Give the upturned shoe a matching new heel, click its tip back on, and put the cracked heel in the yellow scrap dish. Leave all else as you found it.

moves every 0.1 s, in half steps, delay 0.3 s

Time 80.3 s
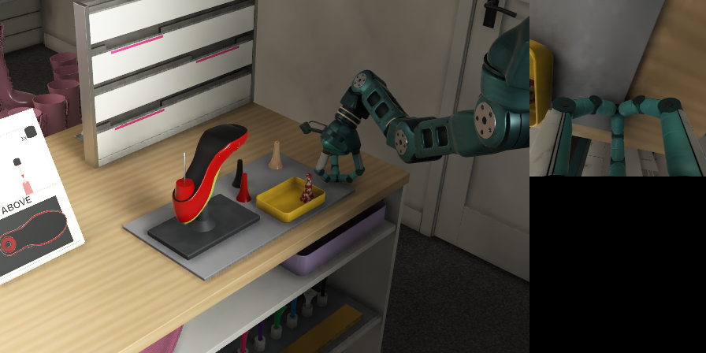C531 R557761685500600500582500557007t500488636i510506635m489506636e591703633

Ri497497498m503497498
Ri497497498m503497498
Ri497497497m503497498
Ri498498498m502497498
Rt500501500i499499500m501499500
Rt500499500i501500500m499500500
Rt500498500i501501500m499501500
Rt500497500i502501500m498501500
Rt500497500i503502500m497502500
Rt500494500i506503500m495503500
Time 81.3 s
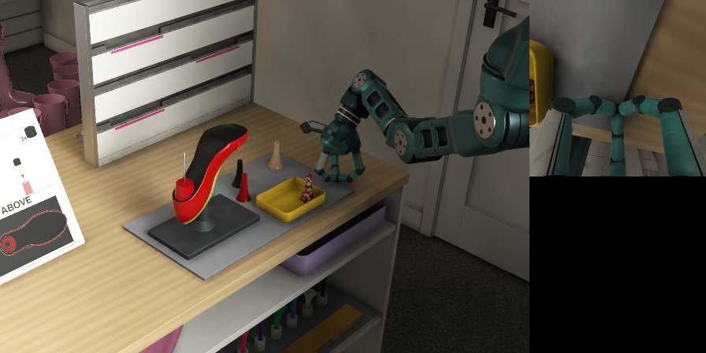C531 R557761685500600500582500557008t500487636i510506636m489506636e591703632

Rt500490501i510506501m490506501
Rt500490501i510506501m490506501
hold
Rt500497500
hold
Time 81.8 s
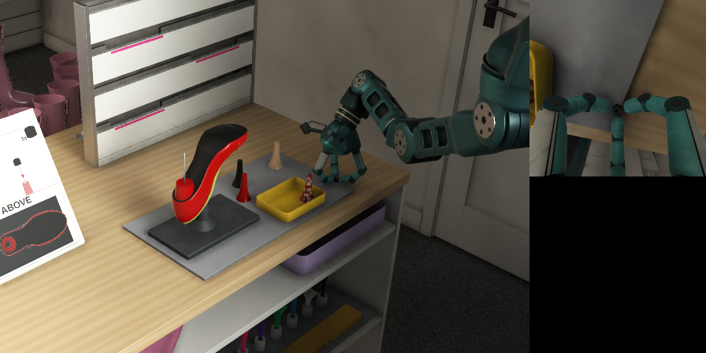C531 R557761685500600500582500557027t500478636i518510636m481511636e591703632

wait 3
R506502500
R513502502
R514502504
R511502504
R510502505
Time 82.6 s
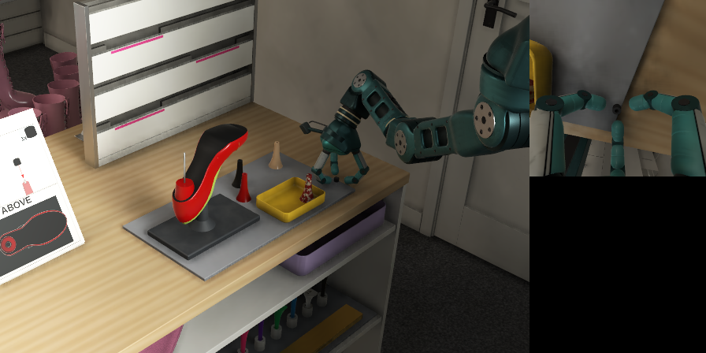C531 R558761686500600500582500557037t500473637i523513637m476514637e591703632

R508500506
R506500508
R505500506
R505500506
R505498506
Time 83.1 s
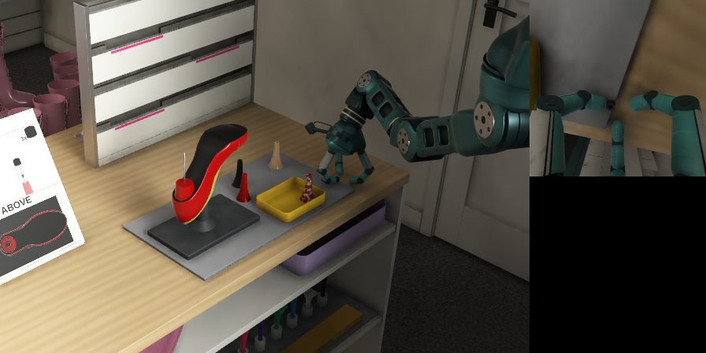C531 R561761687500600500582500557037t500473637i523513637m476514637e593702633

R504494505
R501488502
R498482501
R496480501
R494482502
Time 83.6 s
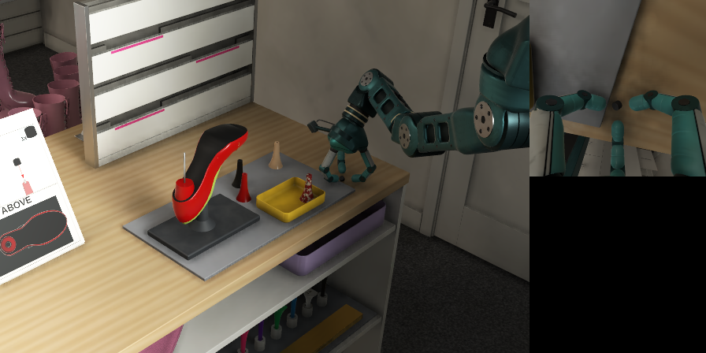C531 R562761689500600500582500557037t500473637i523513637m476514637e593700635

R495488504
R497494503
hold
hold
R484488503503502503500t500505500i497499500m503498500
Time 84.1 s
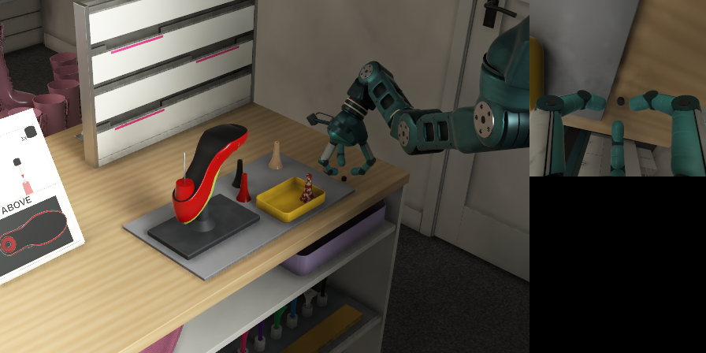C531 R561756689500600500582500557037t500473637i523513637m476514637e593699636

R465478506506506508500t500507500i496497500m505497500
R444470502510514512500i496497500
R431468496514518517500t500500499i499499499m502499499
R422468488512522521500t500501498i496498497m504498497
R419470479506524526500t500498500i499499500m501499500
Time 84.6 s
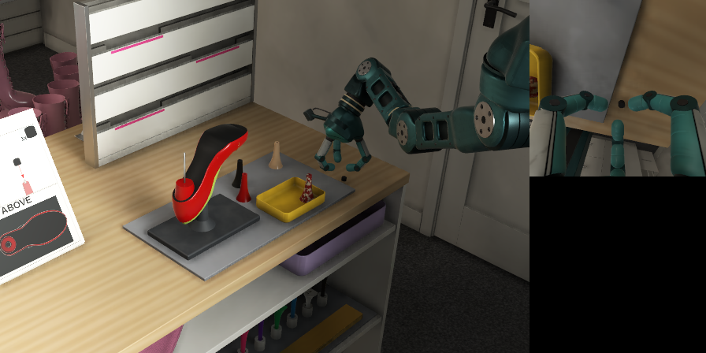C531 R557754690498600502583501555031t500477637i521512637m479512637e592699635

R418472475499526527500t500501500i497498499m503498499
R422476469491526523500t500502500i497498499m503498499
R425480467484524519500t500500501i500500501m500500501
R429484463478522514500t500500501
R434486462472522508500
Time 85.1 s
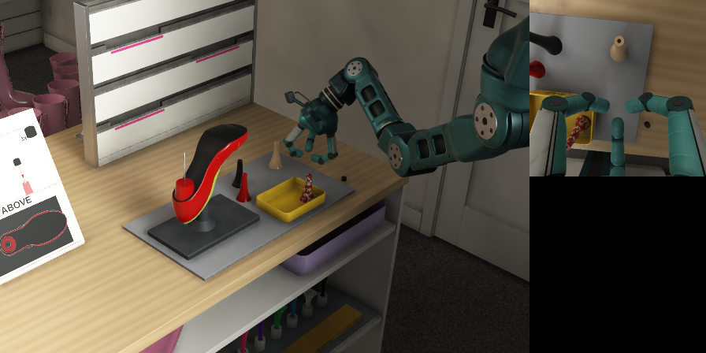C531 R536745686480597512592515537024t500478636i517510635m483510636e587708627

R439488462471522503500
R442490460470520499500
R445494457469518495500
R445494457472518492500
R450498456475516489500
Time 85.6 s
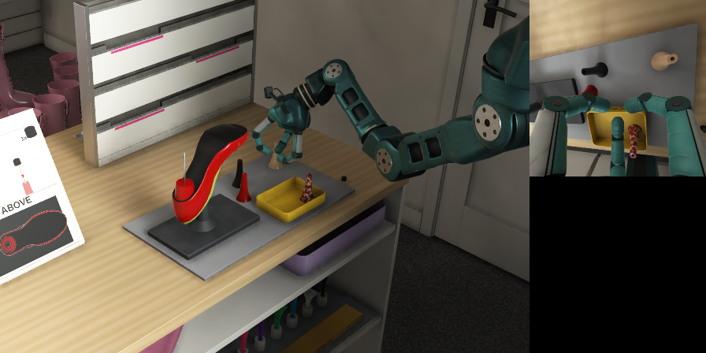C531 R517741676471596496595529510023t500479637i517510636m483510636e580708624

R459502461481512490500
R470506468486508493500
R485502482
R496500495
hold
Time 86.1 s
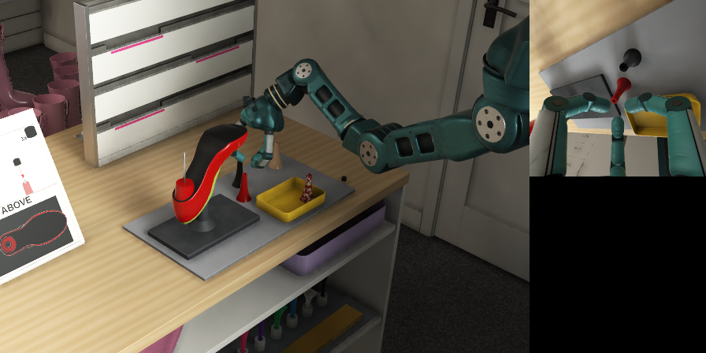C531 R503740664477594477597521489023t500479637i517510636m483510636e571703623

hold
R500504500505500496500
R500508500508500494500
R500520500509500492500
R501532502509500492500
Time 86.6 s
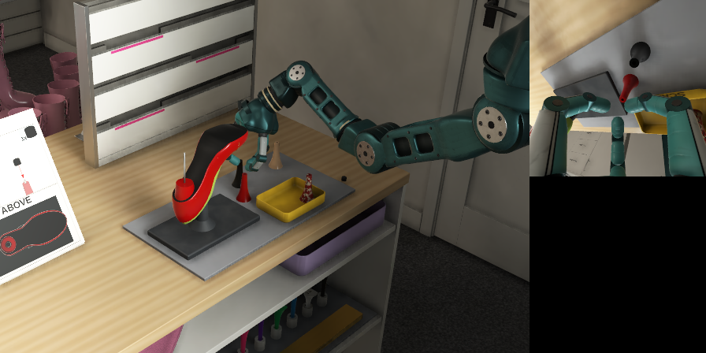C531 R501740661477594474597520487023t500479637i517510636m483510636e570702622

R500536500
R500532500
R500524500
R500516500
hold
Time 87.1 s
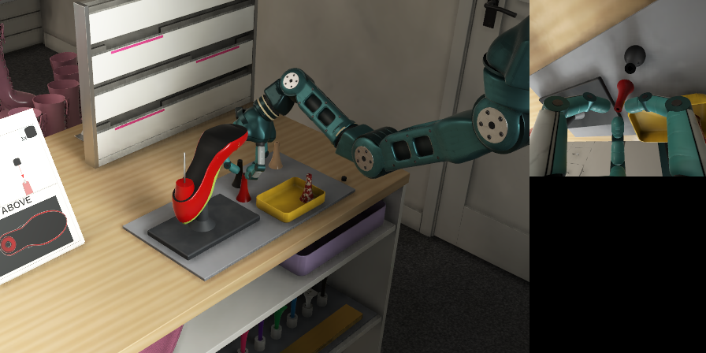C531 R501747662483597481598515488023t500479637i517510636m483510636e569704620

hold
hold
hold
Rt500503500i498499500m502499500
Rt500505500i496498500m504497500
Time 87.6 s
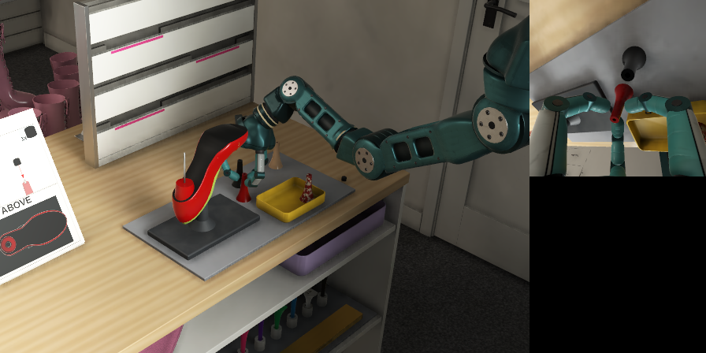C531 R501750662483597481598515488023t500479637i517510636m483510636e569705619

Rt500505500i496498500
Rt500504500i496498500m504497500
Rt500504500i496498500m504497500
Rt500504500i496498500m505497500
Rt500500499i499500499m501499499
Rt500501498i497498497m503498497
Rt500504496i494496495m506497494
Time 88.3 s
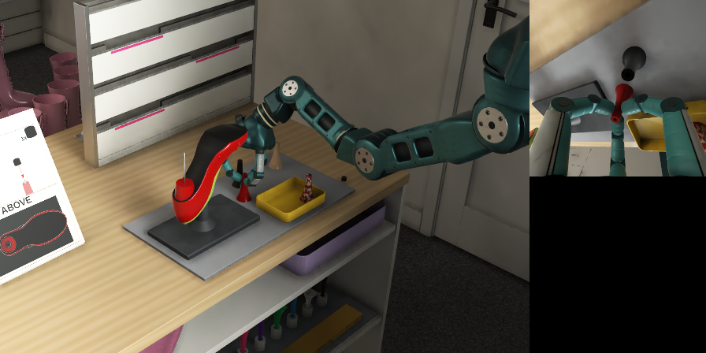C531 R501750662483597481598515488012t500486637i512507637m488507637e569705619

Ri493496495m507496495
R500498500
R500482500m506497497
R500462500
R508446504505498503500t500502499i496498497m503498498
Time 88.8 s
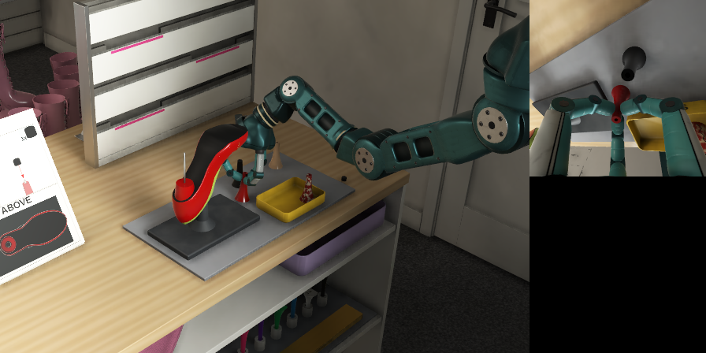C531 R501750662483597481598515488009t500487635i512507636m489506635e569705619

R518436506513496510500
R528424508520492514500i496497497
R533416511525490518500t500503499m504497497
R532416510527488519500i494496496m505497497
R528416505528488518500t500504498m505497496
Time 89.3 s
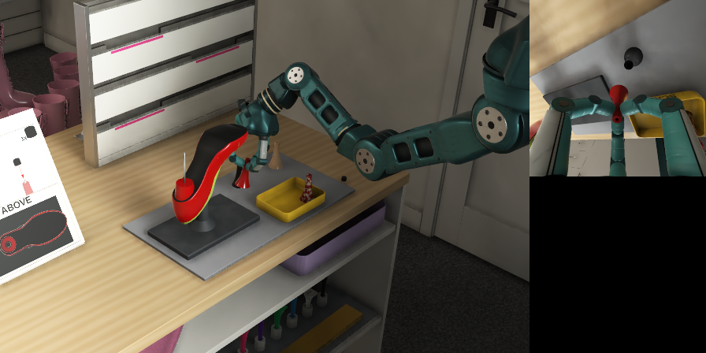C531 R503739663480597485598519490009t500487635i511507636m489506636e570706619

R523412499531486515500
R516408491532486513500i494496495
R504402481528486508500
R490402467522484505500
R472414451517484501500t500503498i495497496m504497497
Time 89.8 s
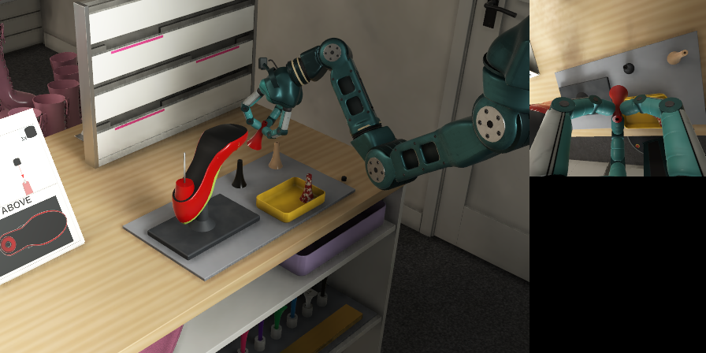C531 R510716665463593508593536509009t500487636i511506636m489506636e576710619

R453432438510484497500i494496495m505497497
R438450429502482490500t500502499i496497497m503498498
R428468424496482483500
R424482425492484475500
R422494427490484472500
